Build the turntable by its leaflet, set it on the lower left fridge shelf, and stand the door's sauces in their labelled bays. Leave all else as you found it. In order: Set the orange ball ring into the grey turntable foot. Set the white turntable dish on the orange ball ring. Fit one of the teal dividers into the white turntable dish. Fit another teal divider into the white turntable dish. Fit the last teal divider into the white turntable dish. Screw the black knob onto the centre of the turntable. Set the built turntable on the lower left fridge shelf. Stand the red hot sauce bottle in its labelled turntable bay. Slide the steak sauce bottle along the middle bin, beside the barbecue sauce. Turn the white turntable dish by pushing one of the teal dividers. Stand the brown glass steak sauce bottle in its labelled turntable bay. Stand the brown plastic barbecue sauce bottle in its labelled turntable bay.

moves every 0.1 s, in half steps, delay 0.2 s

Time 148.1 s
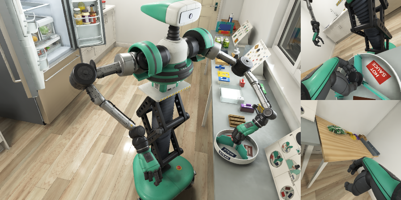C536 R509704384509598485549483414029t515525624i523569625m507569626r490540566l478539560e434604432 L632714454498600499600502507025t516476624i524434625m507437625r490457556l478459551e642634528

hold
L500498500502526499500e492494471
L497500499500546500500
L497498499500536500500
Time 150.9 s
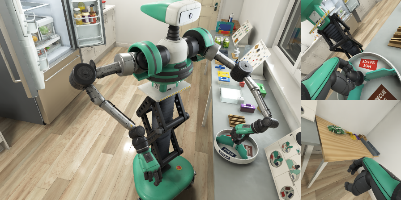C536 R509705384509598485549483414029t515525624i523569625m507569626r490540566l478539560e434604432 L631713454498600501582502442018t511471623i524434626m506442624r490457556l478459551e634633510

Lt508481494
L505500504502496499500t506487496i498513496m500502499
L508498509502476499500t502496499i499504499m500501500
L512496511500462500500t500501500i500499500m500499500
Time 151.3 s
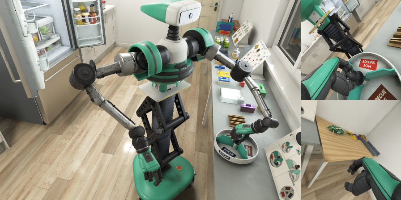C536 R509705384509598485549483414029t515525624i523569625m507569626r490540566l478539560e434604432 L631713454498600501582502442018t511471623i524434626m506442624r490457556l478459551e634633510

L513496508500472500500t501501500i500498500m500499500
L508494504500478500500t502501500i500498500m500498500
L503492501502448499500t502502500i500498500m500498500
L503488501502412499500t502506501i500494500m500491500r500501502l500501501e538492583
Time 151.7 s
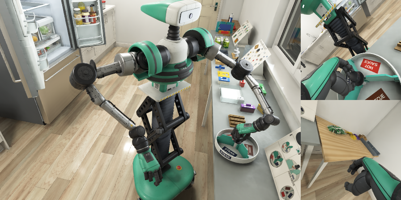C536 R509704384509598485549483414029t515525624i523569625m507569626r490540566l478539560e434604432 L633713455498600501591502459022t509473623i523432626m506440624r490457556l478459551e637633515

L506482501500394500500t504511501i500491500m500485501r500503503l500501503e542484604
L507480503500390500500t505510501i500494500r500502506e535482612
L504480502500390500500t503504500r500501504l501501505e526480608
L501482502500394500500r500500503l501501504e517474600
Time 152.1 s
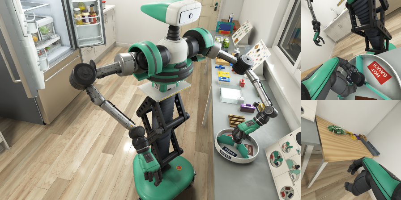C536 R509705384509598485549483414029t515525624i523569625m507569626r490540566l478539560e434604432 L633711455499600500598501520041t513482624i523424626m506428625r490459559l478460553e643631530

L500486500500404500500t500498500i500501500r500500502l500500503e510472578
L500490500498414501500r500500502l500500502e506470559
L500492500498424501500r500500502
L499496503498432501500r500500502l501500501
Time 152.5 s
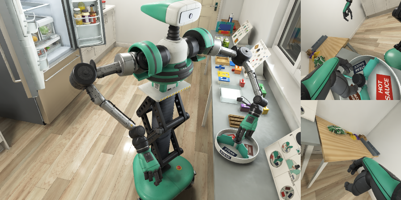C536 R509704384509598485549483414029t515525624i523569625m507569626r490540566l478539560e434604432 L634708455500600500559500580044t515483624i523423626m506424625r490460563l478460557e647627549

L499496503501438502500r500500502l501500501e497502524
L499498503501440502500e490526528
L502502503502432499500e483548528
L502502503501422497500e477562523
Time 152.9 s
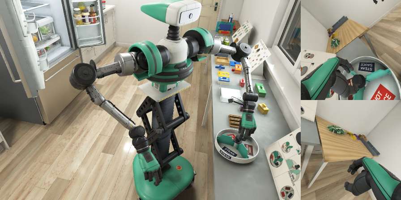C536 R509704384509598485549483414029t515525624i523569625m507569626r490540566l478539560e434604432 L634707456499600499515501599044t515482624i523424626m506424625r490460566l479461559e648623556

L504500502501412497500
L504500502501402497500
L503500501501394497500
L500500500502392499500
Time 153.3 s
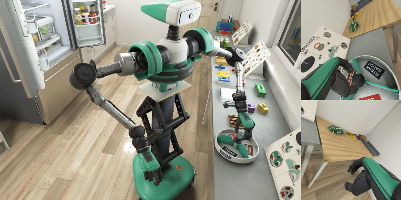C536 R509704384509598485549483414029t515525624i523569625m507569626r490540566l478539560e434604432 L634707456500600499457501590044t515482624i523424626m506424625r490460566l479461559e644634561

L497498502499400498500
L496488505492430496500
L493480507487458495500
L491478508484468494500
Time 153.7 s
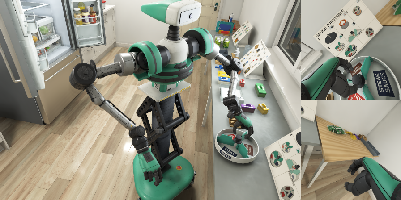C536 R509705384509598485549483414029t515525624i523569625m507569626r490540566l478539560e434604432 L633706456501600496408502538044t515482624i523424626m506424625r490460566l479461559e639646551

L491480508481470494500e494510495
L490482507480470492500e492510496
L490486507481468494500
L488488508479468495500
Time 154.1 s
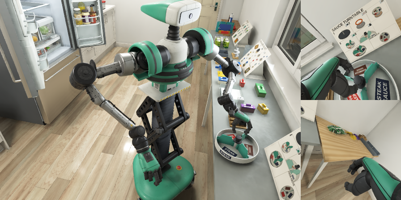C536 R509704384509598485549483414029t515525624i523569625m507569626r490540566l478539560e434604432 L632701457507598483402510514044t515482624i523424626m506424625r490460566l479461559e637649549

L490494510478470493500
L489498512478470493500
L489500512479468495500
L491502511481468494500
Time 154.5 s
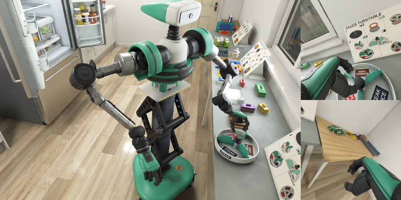C536 R509705384509598485549483414029t515525624i523569625m507569626r490540566l478539560e434604432 L630699459517594471402514489044t515482624i523424626m506424625r490460566l479461559e634653549

L490506510481470494500
L490508510483472492500e482520488
L491508508484476494500
L495506506489484495500
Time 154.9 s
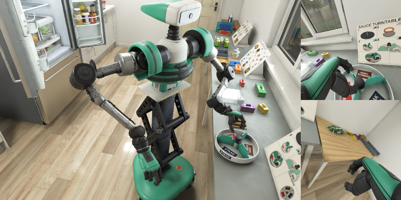C536 R509704384509598485549483414029t515525624i523569625m507569626r490540566l478539560e434604432 L628700461528588462407514465044t515482624i523424626m506424625r490460566l479461559e629658547

L498504504493490497500
L498502501496494498500
hold
hold
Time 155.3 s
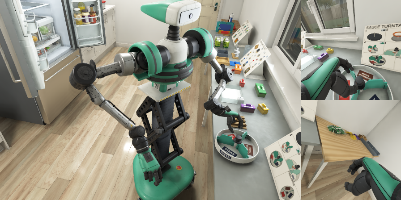C536 R509704384509598485549483414029t515525624i523569625m507569626r490540566l478539560e434604432 L628701462535584459413514454044t515482624i523424626m506424625r490460566l479461559e627661546

L504512495500498500500
L506528491500496500500e483514492
L508538487500494500500e471524493
L509540484501494502500e467528494
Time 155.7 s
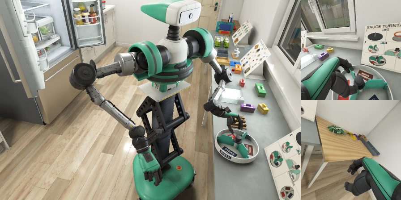C536 R509704384509598485549483414029t515525624i523569625m507569626r490540566l478539560e434604432 L628703461536584459413514452044t515482624i523424626m506424625r490460566l479461559e626662545

L513538484e468524495
L514536485
L512528489
L509520492
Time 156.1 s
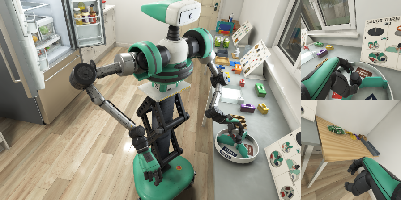C536 R509704384509598485549483414029t515525624i523569625m507569626r490540566l478539560e434604432 L630711457537584461415514449044t515482624i523424626m506424625r490460566l479461559e620667544

L504510495
L502502499
hold
Lm501499500
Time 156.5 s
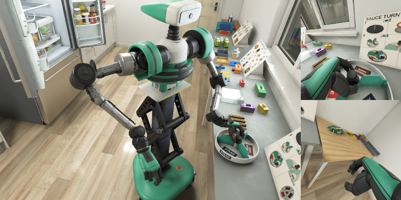C536 R509704384509598485549483414029t515525624i523569625m507569626r490540566l478539560e434604432 L632715456537584461415514449043t515482624i523424626m506424625r490460566l479461559e618668543

hold
hold
L502500499
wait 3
Lt500495500i500506499m500504500
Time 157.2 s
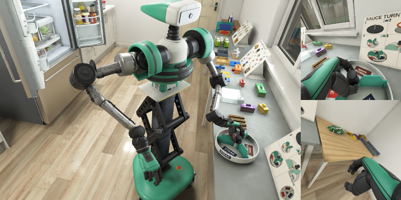C536 R509704384509598485549483414029t515525624i523569625m507569626r490540566l478539560e434604432 L632715456537584461415514449044t515482624i523424626m506424625r490460566l479461559e618668543

hold
Li500505500m500505500
Lt500496500i500504500m500505500
Li500499500m500505500
Lt500496500m500505500
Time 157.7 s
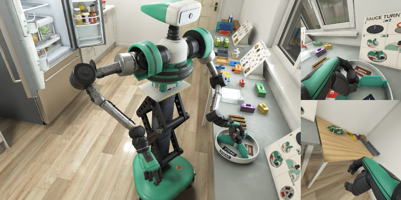C536 R509704384509598485549483414029t515525624i523569625m507569626r490540566l478539560e434604432 L632715456537584461415514449034t515478624i524429625m506429625r490460566l479461559e618668543

Lt500496500m500499500
Lt500499500i500501500m500501500
Lt501489497i500506499m500506498r500500499l500500499
Lt502479494i499511498m499512496r500500497l500500497
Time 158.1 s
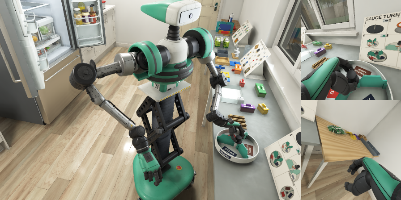C536 R509704384509598485549483414029t515525624i523569625m507569626r490540566l478539560e434604432 L632715456537584461415513450031t515475625i524428625m506431626r490460566l479461559e618668543

Lt502475492i499512497m499513495
Lt503473491i498513497m499513495r500500497l501500497
L500488500t503472490m500513495r500500497
L500470500l501499498
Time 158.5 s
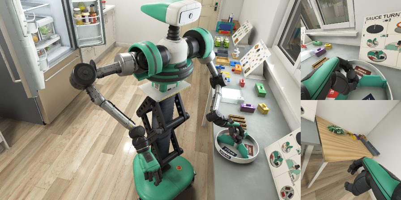C536 R509704384509598485549483414029t515525624i523569625m507569626r490540566l478539560e434604432 L632715456536584460415513450027t515474624i524431625m506433625r490460563l479461557e618668543

L502444503m500512495r500500497l500500498
L508424512499502498500l500500498
L519416531499506498500r500499497l500500498e538472535
L534424554501510497500e550458563
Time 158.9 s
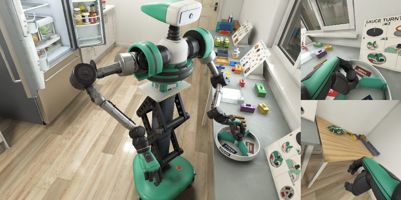C536 R509705383508598485549483414029t515525624i523569625m507569626r490540566l478539560e434604432 L632708456536584461415513450023t514472624i523433625m506435625r490460560l479460554e619667544

L550442573501512497500e550448587
L556462583500514500500i499512496m500512494r500499499l500499499e544436603
L559474586500514500500e537422608
L559480586499514498500e529406606
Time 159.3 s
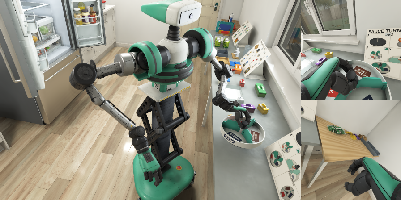C536 R509705384509598485549483414029t515525624i523569625m507569626r490540566l478539560e434604432 L641695468534584458411514456023t514472624i523432625m506435625r490459557l479460552e628659556

L559484586501514497500t504475491r499499499l500499499e524390595
L559486586502512499500e520374583
L560486585502512499500
L559486583499512498500
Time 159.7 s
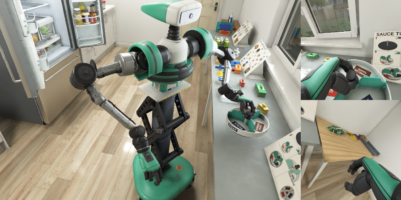C536 R509704384509598485549483414029t515525624i523569625m507569626r490540566l478539560e434604432 L654693487529584454407514466023t514472624i524433625m506435625r490458556l478459551e635640579

L550488573500510500500
L537488554502508499500
L524490535502506499500
L512490518
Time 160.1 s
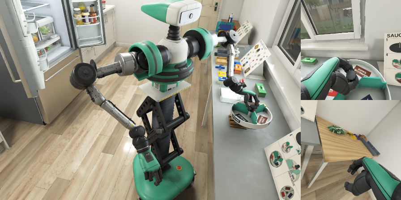C536 R509704384508598485549483414029t515525624i523569625m507569626r490540566l478539560e434604432 L666692503525584452405513473023t514472624i524433625m506435624r490458556l478458551e636612590

Lt506475491m500512495r500499500
L499494503
hold
hold
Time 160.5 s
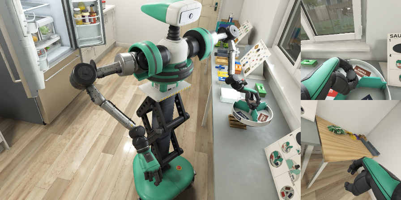C536 R509704384508598485549483414029t515525624i523569625m507569626r490540566l478539560e434604432 L668692506524584452404513475023t515472624i524433625m506435624r490457556l478458551e635605592

hold
hold
hold
L496492501
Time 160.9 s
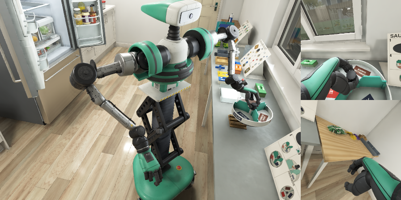C536 R509704384508598485549483414029t515525624i523569625m507569626r490540566l478539560e434604432 L668692506524584452404514475023t516472624i524433625m506435624r490457556l478458551e635605592

hold
hold
hold
hold
B500500502
